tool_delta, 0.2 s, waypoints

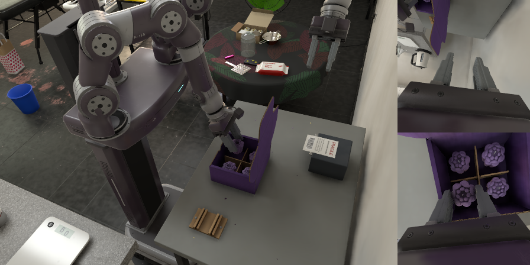R 48 783 726, 40 90 -18, -43 1 -90, 45. L 283 502 737, -32 71 -63, 90 1 -44, 40. Base. Camera 868, -7 70 71, 100 10 0

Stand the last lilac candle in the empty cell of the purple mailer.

R493500514501500500498 L500500500500500500500 B500500500
